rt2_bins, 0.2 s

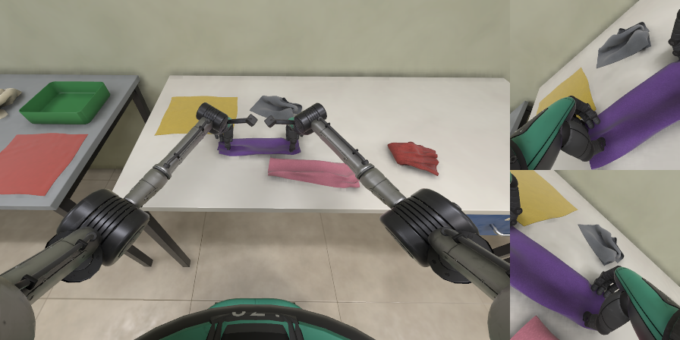R 646 -126 817, 0 -1 -100, 100 1 0, 40, tips 15 19 124, 21 75 125, 4 74 126, -13 75 121, -27 77 109. L 648 97 817, 0 -1 -100, -100 -1 0, 25, tips 15 -27 124, 21 -66 125, 4 -66 125, -12 -62 122, -28 -64 109. Base. Head 0 49. Camera 104 3 1359, 61 0 -79, 0 -100 0

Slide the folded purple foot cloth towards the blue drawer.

0 128 128 128 128 128 128 146 128 128 128 128 128 128 128 128 128 128 128 128 128 128 128 128 128 128 128 128 128 189 128 128 128 128 128 128 128 128 128 128 128 128 128 128 128 129 97 128 128 128
